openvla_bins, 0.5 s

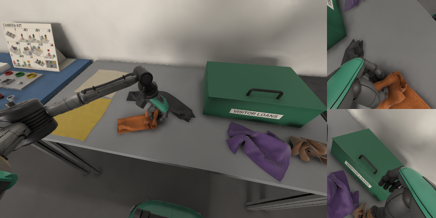R 444 -27 270, 3 67 75, -2 -75 67, 47, tips 15 16 124, 21 78 125, 4 78 125, -13 78 122, -27 80 109. L -42 43 578, -35 60 72, -94 -27 -23, 12, tips 16 -37 121, 21 -63 124, 4 -65 124, -13 -64 122, -27 -65 110. Base. Head 12 40. Camera 478, -3 -67 -74

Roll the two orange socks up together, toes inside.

128 128 128 128 128 128 124 128 128 128 128 128 128 128 128 128 128 128 128 128 128 128 125 128 128 129 128 129 0 128 124 127 127 131 128 128 131 128 128 131 127 128 131 128 128 128 128 128 128
